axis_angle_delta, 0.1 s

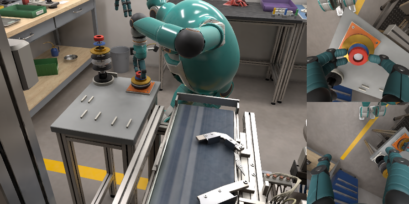R 317 -194 272, 0 0 -100, 0 100 0, 126, tips 0 -75 146, 12 74 147, -12 74 147. L 376 128 66, 0 0 -100, 23 97 0, 45, tips 0 32 130, 12 -30 131, -12 -30 131. Base. Camera 831 1094 597, -40 -75 -53, -88 47 0

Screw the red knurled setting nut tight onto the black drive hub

right position: 0.0 0.0 0.0
left position: 0.0 0.0 0.0; rotation: 0.00 -0.03 -1.00 1.0; gripper: 3.4; thumb: 0.0 -0.6 0.0; index: 0.0 0.5 0.0; middle: 0.0 0.5 0.0
base: 0.0 0.0 0.0
